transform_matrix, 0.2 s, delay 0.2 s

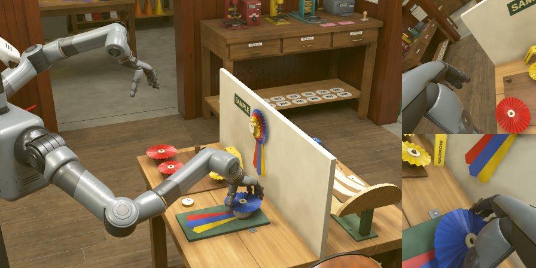R 555 -565 49, 0 0 -100, 100 -1 0, 96, tips 17 -20 118, 30 111 120, 6 113 122, -18 107 121. L 604 -55 315, 0 0 -100, -100 0 0, 96, tips 17 13 122, 29 -106 123, 6 -107 125, -18 -107 121. Base. Camera -591 -1432 990, 67 61 -43, 67 -74 -2
right matrix: 0.011 1.000 0.001 0.555 1.000 -0.011 0.000 -0.565 0.000 0.001 -1.000 0.049; gripper: 0.096; thumb: 0.017 -0.020 0.118; index: 0.030 0.111 0.120; middle: 0.006 0.113 0.122; ring: -0.018 0.107 0.121
left matrix: 0.000 -1.000 0.001 0.604 -1.000 0.000 0.000 -0.055 0.000 -0.001 -1.000 0.315; gripper: 0.096; thumb: 0.017 0.013 0.122; index: 0.029 -0.106 0.123; middle: 0.006 -0.107 0.125; ring: -0.018 -0.107 0.121
base: 0.000 0.000 0.000

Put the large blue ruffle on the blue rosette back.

right matrix: 0.012 1.000 0.002 0.555 1.000 -0.012 -0.002 -0.565 -0.002 0.002 -1.000 0.046; thumb: 0.017 -0.016 0.119; index: 0.030 0.106 0.122; middle: 0.006 0.109 0.123; ring: -0.018 0.104 0.122
